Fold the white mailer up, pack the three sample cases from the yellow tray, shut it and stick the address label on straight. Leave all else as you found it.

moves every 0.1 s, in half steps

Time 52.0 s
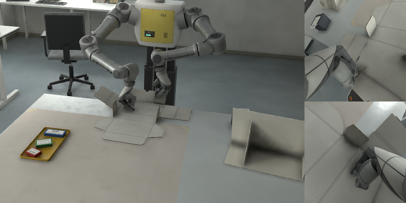C526 R473740717552585492416553514000t523548587i520543630m507547580r489544571e406665774 L511726738472594521426465557000t523452587i519449634m507453581r489457571e586644739

L539490465500460500500i500499500
L542494475500460500500e531496508
L547496488500462500500e535498511
L548498496500462500500i500498501e535498511
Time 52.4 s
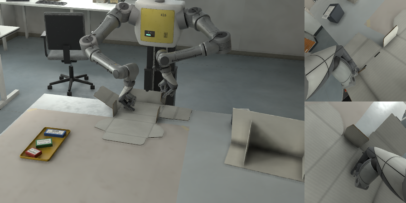C526 R473740717552585492416553514000t523548587i520543630m507547580r489544571e406665774 L520724733467593512413464534000t522453587i519450634m507453581r489457571e593643741

L550502506500460500500
L547506514500460500500
L543508519500462502500
L536508523498462504500
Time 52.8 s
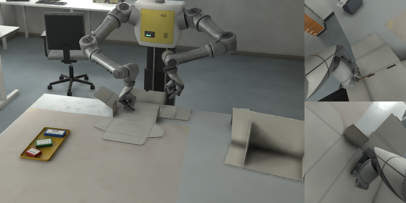C526 R473740717552585492416553514000t523548587i520543630m507547580r489544571e406665774 L529726735463593502407463507000t523452587i519449634m507453581r489457571e602644744

L526508522497464508500
L519508517495464512500
L515508517493464514500
L511508517491466515500
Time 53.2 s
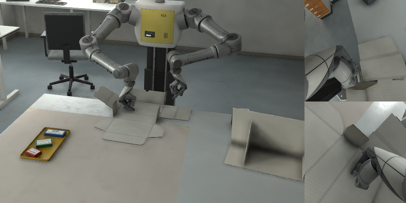C526 R473740717552585492416553514000t523548587i520543630m507547580r489544571e406665774 L533728738457589487412455485000t523452587i519449634m507453581r489457571e610647749

Ri499506503 L509508517493466515500
L509508517493466515500
L509508517491466515500
L509508515491466515500
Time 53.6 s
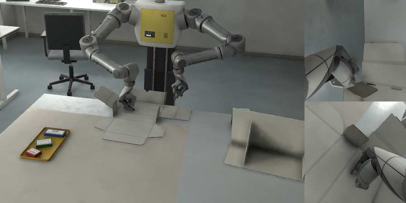C526 R473740717552585492416553514000t523548587i520543631m507547580r489544571e406665774 L535730741452582470424444467000t523452587i519449634m507453581r489457571e616650753

L509510517493466515500
Ri498507503 L509508517493466515500
L509508517491466515500
Ri498508503 L507508517491466517500
